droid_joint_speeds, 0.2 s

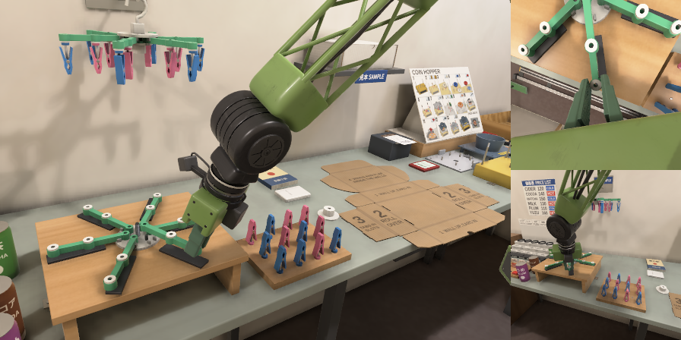R joints -17 35 103 -27 26 56, 888 200 117, 35 -10 -93, -29 -96 0, 18. Torso joints 553. Base. Camera 751 712 497, 8 -92 -40, -99 -11 7

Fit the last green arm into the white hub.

[0.00, 0.02, 0.03, -0.04, -0.04, 0.05, 1.00, 0.000, 0.000, 0.000, 0.00]
